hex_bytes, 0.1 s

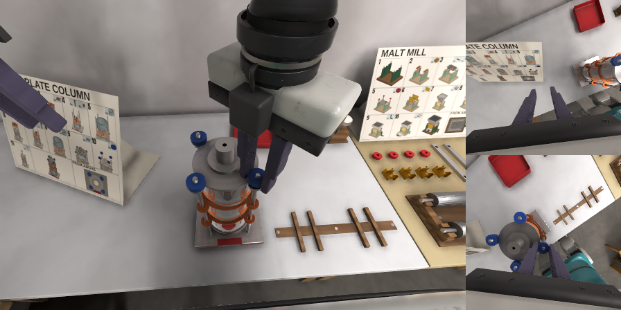R 37 246 160, 0 100 0, 75 0 -66, 29. L -301 205 236, 3 99 14, 98 0 -18, 37. Base. Head -4 51. Camera 523, 0 78 63, 100 0 0

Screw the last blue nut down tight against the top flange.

8008008008017FF970B25800800800800800800B5C800800800800800
